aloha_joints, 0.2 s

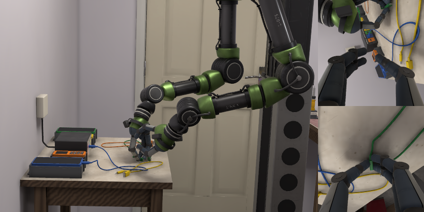R joints -24 -11 92 19 -48 147, 394 -53 839, -3 -4 -100, -66 -75 5, 2, tips 0 -10 144, 12 9 146, -12 10 147. L joints -4 -30 106 19 -44 -61, 394 86 932, 67 -68 -30, -1 40 -92, 17, tips 0 17 145, 12 -17 147, -12 -16 147. Torso joints 787. Base. Camera 393 1727 1347, -4 -98 -17, -100 3 3
[-0.068, -0.531, 1.844, 0.337, -0.768, -1.060, 0.13, 0.000, 0.017, 0.145, 0.012, -0.017, 0.147, -0.012, -0.016, 0.147, -0.425, -0.186, 1.606, 0.336, -0.846, 2.562, 0.02, 0.000, -0.010, 0.144, 0.012, 0.009, 0.146, -0.012, 0.010, 0.147, 0.787, 0.000, 0.000, 0.000]

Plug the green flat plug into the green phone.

[-0.068, -0.531, 1.844, 0.337, -0.768, -1.061, 0.13, 0.000, 0.018, 0.146, 0.012, -0.017, 0.147, -0.012, -0.016, 0.147, -0.428, -0.195, 1.658, 0.322, -0.886, 2.585, 0.00, 0.000, -0.003, 0.142, 0.012, 0.002, 0.143, -0.012, 0.002, 0.144, 0.788, 0.000, 0.000, 0.000]
